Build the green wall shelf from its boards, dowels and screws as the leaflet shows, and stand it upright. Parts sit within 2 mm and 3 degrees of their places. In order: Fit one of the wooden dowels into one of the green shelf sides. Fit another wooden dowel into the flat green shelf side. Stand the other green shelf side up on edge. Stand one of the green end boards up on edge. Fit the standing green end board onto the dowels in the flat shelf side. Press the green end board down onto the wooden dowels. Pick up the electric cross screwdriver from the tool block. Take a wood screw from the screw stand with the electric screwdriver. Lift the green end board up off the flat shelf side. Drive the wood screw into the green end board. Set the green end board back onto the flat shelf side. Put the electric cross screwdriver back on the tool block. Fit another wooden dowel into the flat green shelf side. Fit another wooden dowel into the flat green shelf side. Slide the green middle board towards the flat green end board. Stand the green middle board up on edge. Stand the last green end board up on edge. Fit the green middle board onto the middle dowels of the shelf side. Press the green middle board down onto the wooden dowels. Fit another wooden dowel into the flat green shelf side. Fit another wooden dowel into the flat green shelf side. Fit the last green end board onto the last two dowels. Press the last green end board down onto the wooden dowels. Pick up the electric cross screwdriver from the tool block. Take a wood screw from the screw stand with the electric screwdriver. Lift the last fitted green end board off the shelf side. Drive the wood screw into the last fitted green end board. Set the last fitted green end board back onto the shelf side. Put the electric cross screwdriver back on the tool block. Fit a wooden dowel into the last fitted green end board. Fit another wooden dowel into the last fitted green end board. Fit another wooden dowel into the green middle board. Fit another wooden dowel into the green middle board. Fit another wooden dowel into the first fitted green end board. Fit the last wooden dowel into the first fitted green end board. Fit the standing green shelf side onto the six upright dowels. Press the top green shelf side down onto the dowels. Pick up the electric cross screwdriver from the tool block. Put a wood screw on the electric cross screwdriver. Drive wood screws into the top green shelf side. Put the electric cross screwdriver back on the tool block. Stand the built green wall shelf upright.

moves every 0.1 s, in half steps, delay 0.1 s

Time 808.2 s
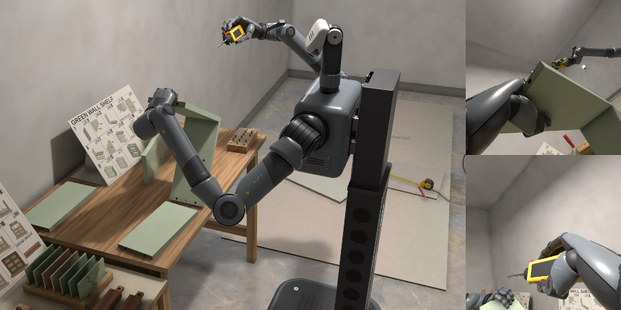C529 R504626721444523420428438532036t506519622i525567624m506576623r486567620e612692749 L450670653506558581477580445011t516468623i525441624m506441624r486441621e492711554

R531432519 L527512581478498509500
R521452513 L525516579478498509500
R510472506 L525520579476498509500
L525524579476498509500t510448465i497531483m500517491
L525528577478500509500
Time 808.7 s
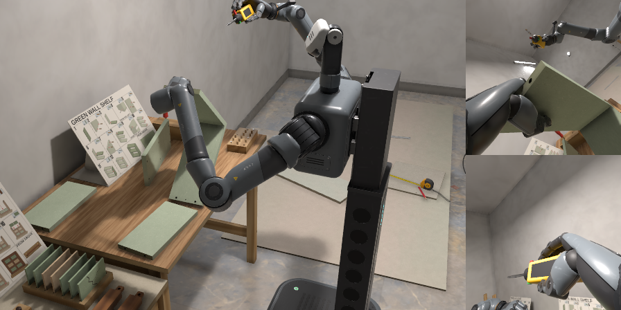C529 R511612725445523420428438532036t505519622i525567624m506576623r486567620e610687750 L459674675499575566471563428011t516469623i525442624m506441624r486441621e483701562

L527522577480500509500
R504498500 L533520577480500509500
L535522577480500509500
L533526575480500509500
L529532573480500511500
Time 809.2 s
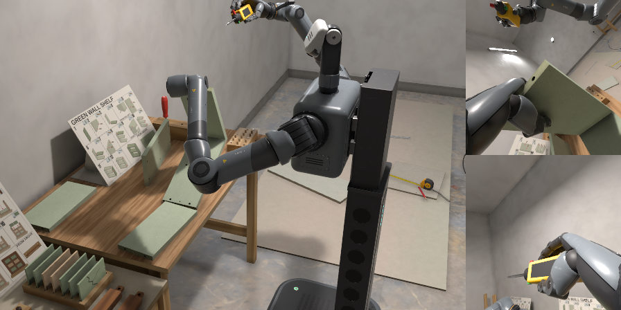C529 R510613725445523420428438532036t505519622i525567624m506576623r486567620e610688750 L467684695493587548466543416011t515469623i525442624m506441624r486440621e477693577

L527536571480500511500
L527538567478498509500
L526538561480498509500
L524538555482500509500
L520532545484500507500
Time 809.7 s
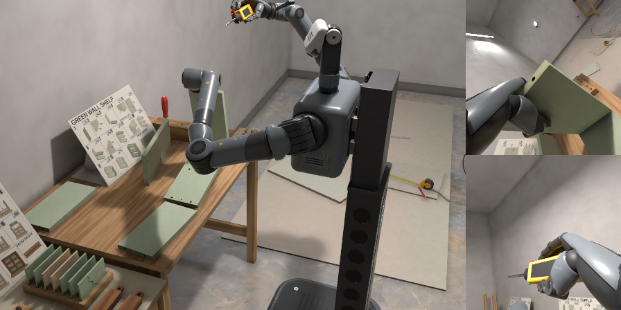C529 R510613725445523420428438532036t505519622i525567624m506576623r486567620e610688750 L474698713484594529463522410011t515469623i525442624m506441624r486440621e477688596

L515526535488500504500
Rt513556472 L513524528490500504500
L513524526490500504500
L513524526488498506500
L513526526488498506500
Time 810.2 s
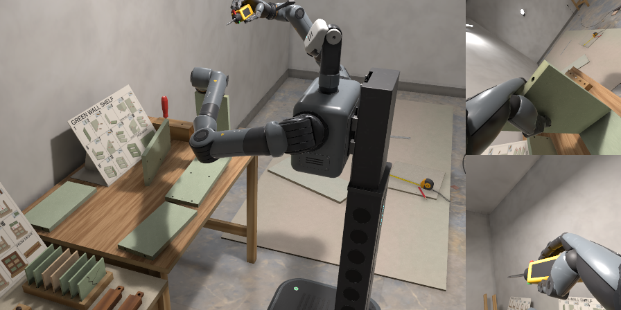C529 R510613725445523420428438532036t505519622i525567624m506576623r486567620e610688750 L477707722480596518462509408011t515469623i525442624m506441624r486440621e479686607

L513526526490500504500
L511522522490500504500
L508510512
R504496496
hold
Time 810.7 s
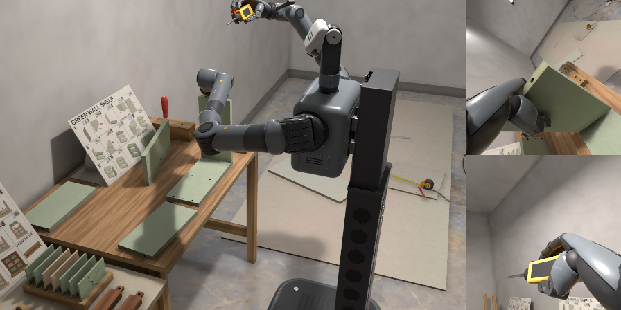C529 R510613725445523420428438532036t505519622i525567624m506576623r486567620e610688750 L479714727476597510462500407011t515469623i525442624m506441624r486440621e482685613

hold
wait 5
L502500498t504470488i499517493m500509496r500504499
Lt501500500i500501500m500501500r500501500
Lt500501500i500499500m500499500r500499500
Lt500501500i500498500m500498500r500498500
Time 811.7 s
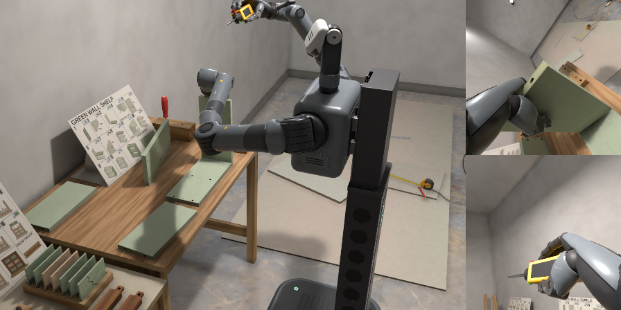C529 R510613725445523420428438532036t505519622i525567624m506576623r486567620e610688750 L480714727476597510462500407014t515471623i525441625m506440624r486440621e482685613

Lt500500499i500498499m500498499r500497500
Lt500501499i500498500m500497500r500497500
Lt501507500i501491500m500492500r499492500
R502498498 Lt501512500i501486500m500487500r499488500
Li501486500m500487500r499487500
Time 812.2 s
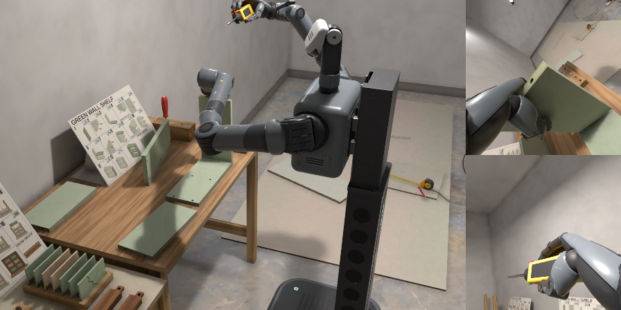C529 R510613725445523420428438532036t505519622i525567624m506576623r486567620e610688750 L480714727476597510462500407025t516475623i525434624m506434624r486433621e482685613

Lt501507500
R500498498
Lt500500501r500499500
hold
hold
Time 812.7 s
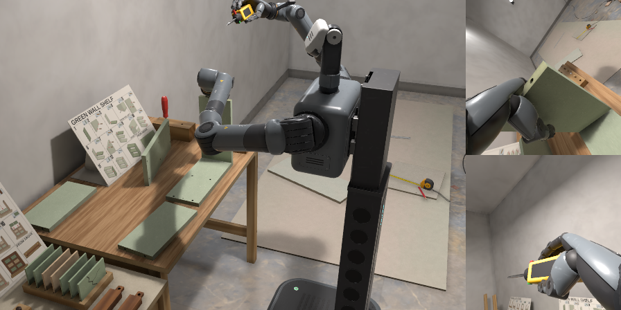C529 R510613724445523420428438532036t505519622i525567624m506576623r486567620e610688750 L480714727476597510462500407045t516484624i526423624m506423624r485423621e482685613

L502490498
L508468496
L514440493e492468498
L520418491
L522406489
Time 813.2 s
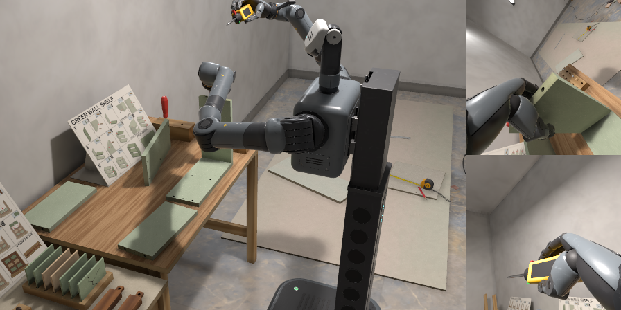C529 R510613724445523420428438532036t505519622i525567624m506576623r486567620e610687750 L482702726476597510462500407044t516483624i526423624m506423624r485423621e480680613

L519402483
L507406466
L488420442
L473456427500500498500
R500498496500500500500 L469504425
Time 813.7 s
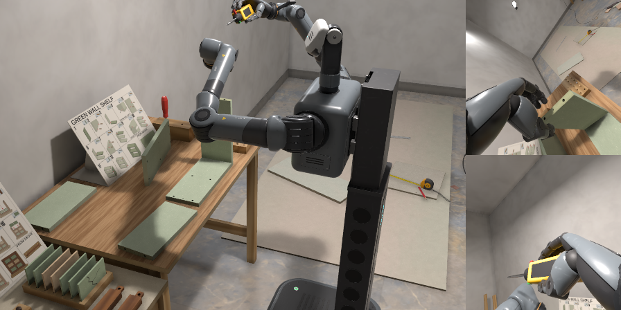C529 R511613725445523420428438532036t505519622i525567624m506576623r486567620e610688750 L482681714476596510462500407044t516483624i526423624m506423624r485423621e477672607

L473536435
R500498500 L482540453
L489528472
hold
Rt512556473r501495499 L500504498
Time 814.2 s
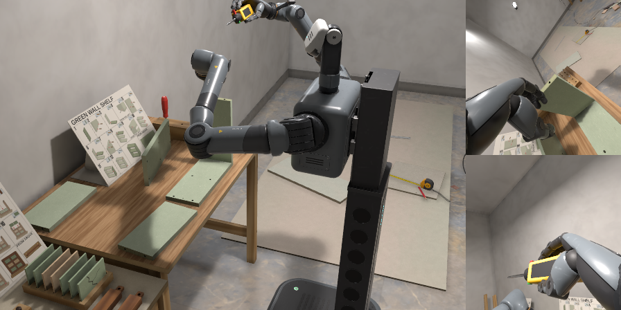C529 R510613724445523420428438532036t505519622i525567624m506576623r486567620e610688750 L477689704476597510462501407044t516483624i526423624m506423624r485423621e474679596

hold
hold
B504500505
B516500516
B530501528
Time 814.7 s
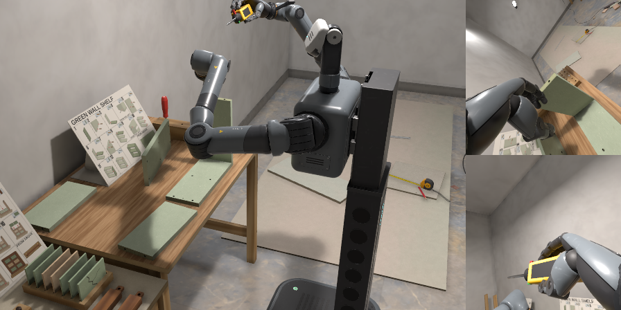C529 R507612723447522418428438530036t504519621i525566623m506576623r486567620e604688752 L474688701475596509465500406044t516483624i526423624m506423624r485423621e473679594

R482504498 L486504498 B536501530
B531500521
R500498500 B517500508
L518492499
hold
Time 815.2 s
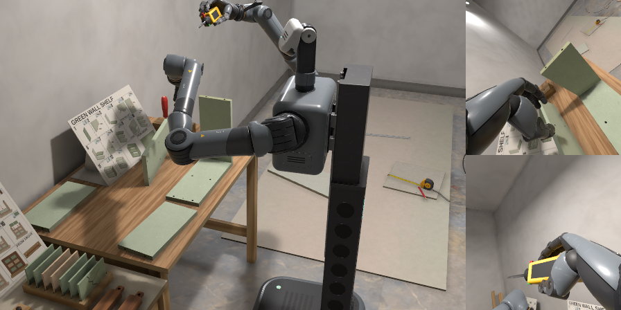C529 R482613722453523415425439525036t504519621i525566623m506576623r486567620e583688757 L452690698477597507472501404044t516483624i526423624m506423624r485423621e463679590

hold
hold
hold
hold
hold
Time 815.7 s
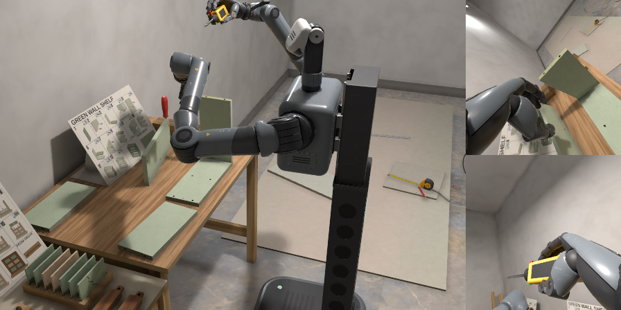C529 R485613721453523415425439525036t504519621i525566623m506576623r486567620e583687757 L454689697476597507472500404044t516483624i526423624m506423624r485423621e464679590

hold
Rt514556473
R502498498
R488514507506498498500
R481528519514498499500
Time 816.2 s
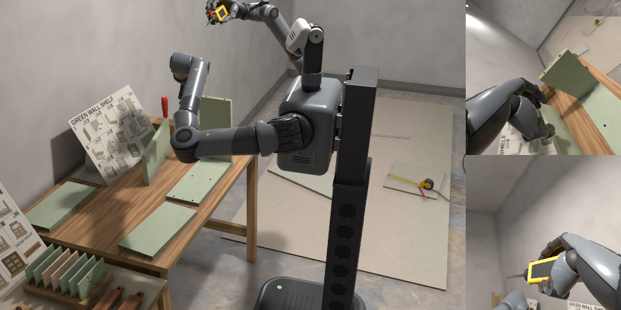C529 R486614721454524415425438523036t504519621i525566623m506576623r486567620e583688757 L455689697475597508472500404044t516483624i526423624m506423624r485423621e464679590

R478542531522496499500
R475556539528494500500
R471564544534494498500
R465570546536494498500
R463572546536492498500
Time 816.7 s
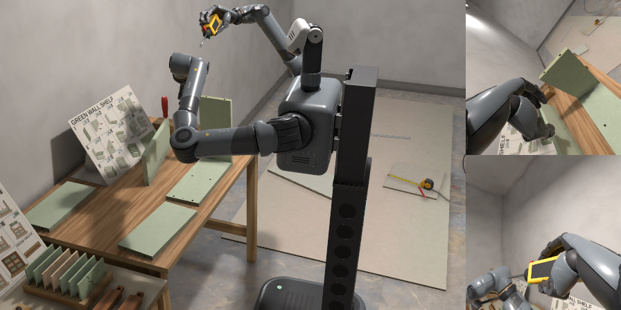C529 R479630733458547422423436503036t504519621i525566623m506576623r486567620e576690757 L455689697475597507472500404044t516483624i526423624m506423624r485423621e464679590

R465572546536492498500e480490503
R467570546538494498500e480482505
R467570546538494498500e480486503
R465570546536494498500e474486502
R465572548536494498500e476488500
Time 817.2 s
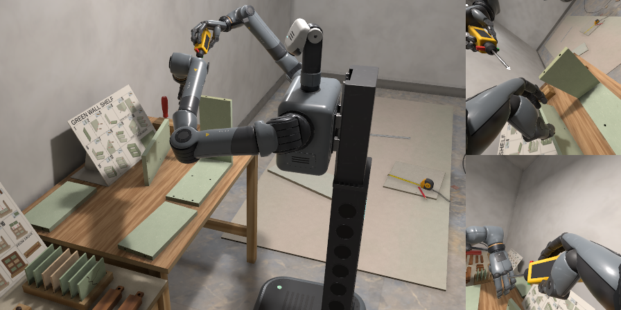C529 R470651746465571440423441476036t504519621i525566623m506576623r486567620e569687758 L455689697475597507472500404044t516483624i526423624m506423624r485423621e464679590

R465572546538494498500e474488500
R465572544538494498500e472488500
R467572544536494498500e474492498
R467572546536494498500
R465572544536494500500t515557473
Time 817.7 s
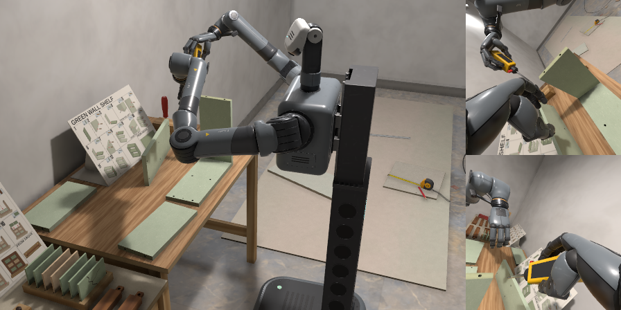C529 R460673759470589465424456453036t504519621i525566623m506576623r486567620e562684758 L455689697475597507472500404044t516483624i526423624m506423624r485423621e464679589

R465572544538494500500
R465572544538494498500
R467574544536494498500
R467574544536494498500
R465574544538494498500
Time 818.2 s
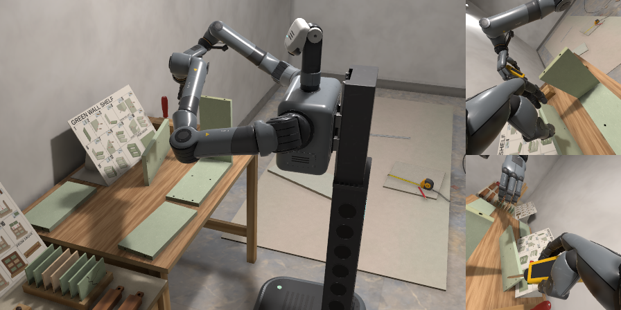C529 R451694773473596495427476436036t504519622i525566623m506576623r486567620e553685756 L455689697475597507472500404044t516483624i526423624m506423624r485423621e464679589

R467570542536494500500
R470564536532496500500 L500500498
R476552531528496500500
R483538521522496501500
R491518511512498501500
